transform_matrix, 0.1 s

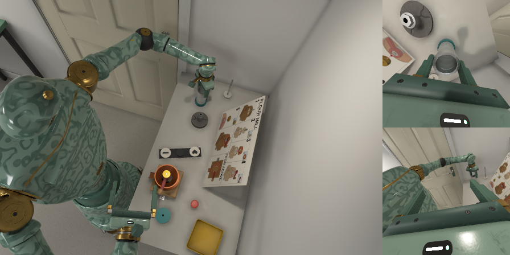R 372 -76 434, -23 97 -7, 96 21 -18, 110. L 463 531 117, 0 0 -100, -67 74 0, 57. Base. Camera 535 -202 1260, -6 41 -91, 96 27 6
right matrix: 0.161 0.961 -0.225 0.372 0.105 0.210 0.972 -0.076 0.981 -0.180 -0.067 0.434; gripper: 0.110
left matrix: -0.739 -0.674 0.004 0.463 -0.674 0.739 0.002 0.531 -0.004 -0.001 -1.000 0.117; gripper: 0.057
base: 0.000 0.000 0.000

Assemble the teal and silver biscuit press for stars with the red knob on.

right matrix: 0.161 0.961 -0.225 0.373 0.106 0.210 0.972 -0.075 0.981 -0.180 -0.068 0.434
left matrix: -0.739 -0.674 -0.005 0.462 -0.674 0.739 0.003 0.531 0.001 0.006 -1.000 0.114; gripper: 0.047
